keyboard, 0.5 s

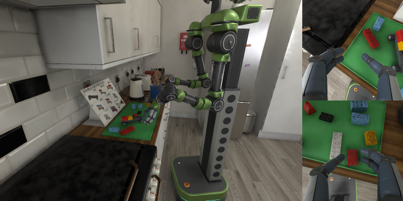R 49 489 1240, -60 80 2, -13 -12 98, 38, tips 0 -28 146, 12 27 147, -12 27 146. L -40 437 811, -56 78 -26, -32 9 94, 42, tips 0 31 145, 12 -29 147, -12 -29 147. Base. Camera 1460, 0 35 94, 100 0 0

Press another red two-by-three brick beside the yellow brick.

R> d1 f24 w1 x1
